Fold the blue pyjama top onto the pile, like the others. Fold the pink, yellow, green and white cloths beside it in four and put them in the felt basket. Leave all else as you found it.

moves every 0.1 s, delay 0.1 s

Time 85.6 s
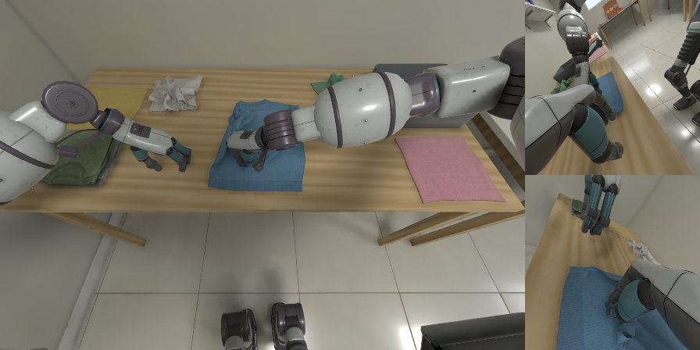C560 R481645348496600503418495556000t520548654i529559654m506563655e613550329 L429627333500600500400500492050t521477653i529407654m506406655e340579243 E494560

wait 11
R501494500
R503487500499499499500
R507479501499497498500
R509475501498497498500
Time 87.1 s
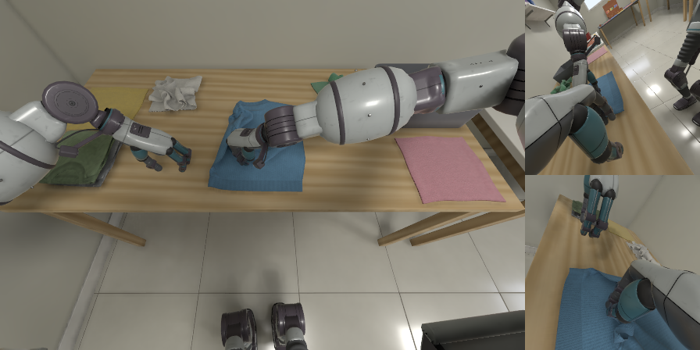C560 R482641348497600502417496556000t520548654i529559654m506563655e614548329 L429627333500600500400500492050t521477653i529407654m506406655e340579242 E494560

R512475501498497498500e506468498
R514478501499497498500
R517480502499497498500
R521482502499497499500
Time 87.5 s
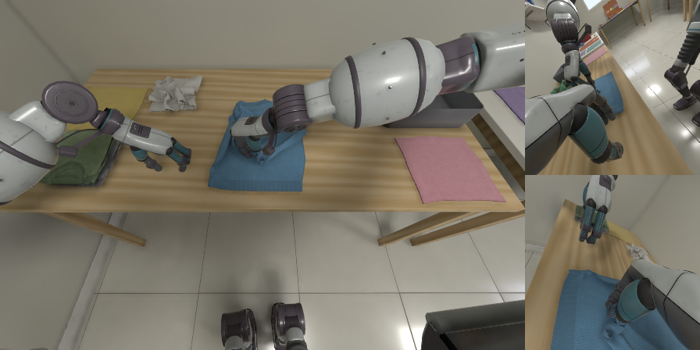C560 R488631349499600501414499552000t520548654i529559654m506563655e617536328 L429626333500600500400500492050t521477653i529407654m506406655e340578242 E494560

R524484502499497500500
R526487502500498500500
R523490502500498499500e517485486
R517494501e512486490
